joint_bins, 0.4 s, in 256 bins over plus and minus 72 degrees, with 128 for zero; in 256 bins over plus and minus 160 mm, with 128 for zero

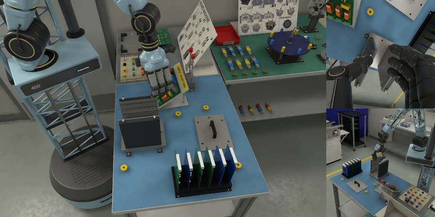R joints -59 18 -16 125 -2 33 49, 454 357 271, 13 -1 -99, 99 -5 13, 33, tips 0 -29 176, 30 27 178, 0 27 178, -30 27 179. Torso joints 630. Base. Camera 1076 29 928, -58 33 -75, 53 85 -4

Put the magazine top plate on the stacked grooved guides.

147 147 149 103 130 131 76 55 128 128 128 128 128 128 128 128 128 128 128 128 128 128 128 128
